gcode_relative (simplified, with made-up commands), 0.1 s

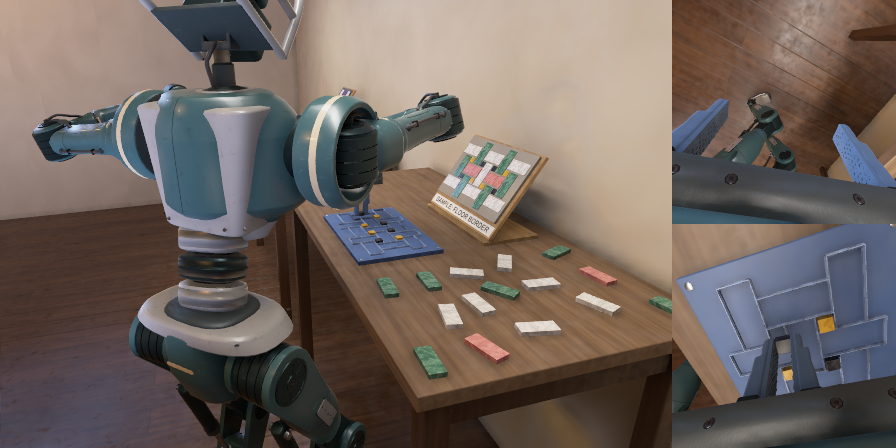R 494 -24 48, 0 -1 -100, 68 -74 0, 15. L 293 412 151, 0 0 -100, 86 -50 0, 110. Base. Camera -614 -585 485, 81 47 -36, 49 -87 -3

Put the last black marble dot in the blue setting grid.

T1 G91 G1 X-0.1 Y0.8 Z-0.6 A0.0 B0.0 C0.6 S0.0
